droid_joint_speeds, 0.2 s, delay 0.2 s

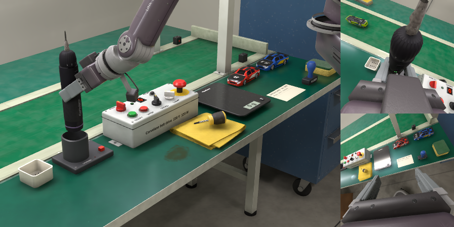R joints -18 -1 56 107 -55 -30 -141, 400 23 1033, 39 56 -73, 66 -72 -20, 94. L joints 94 53 29 69 -57 -31 30, 118 796 946, 39 69 -61, 87 -49 0, 42. Torso joints 798. Camera -1101 650 1459, 90 -7 -43, -7 -100 0

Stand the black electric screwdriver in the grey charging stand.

[0.00, 0.00, 0.00, 0.00, 0.00, 0.00, 0.00, 0.00, -0.01, 0.08, 0.01, -0.07, 0.05, -0.01, -0.05, 0.66, 0.000]
